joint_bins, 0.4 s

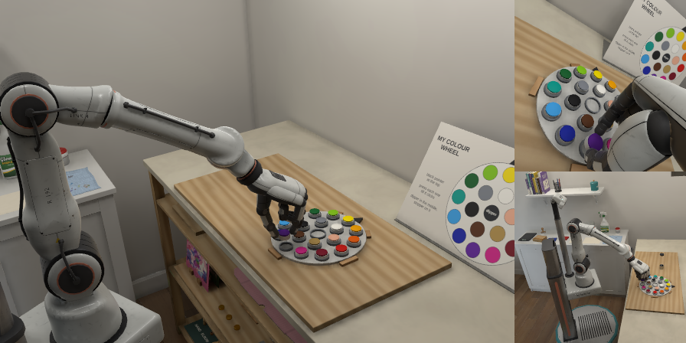R joints 29 -7 128 -24 27 19, 499 -245 74, 0 1 -100, 76 -65 0, 12, tips 22 44 176, 22 90 177, 9 64 89, -14 60 79, -31 59 72. Torso joints 401. Base. Camera -442 -905 805, 71 55 -44, 58 -81 -7

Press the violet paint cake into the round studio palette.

130 130 130 126 124 133 0 128 128 128 128 128 128 128 128 128 128 128 128 128 128 128 128 128 128 128
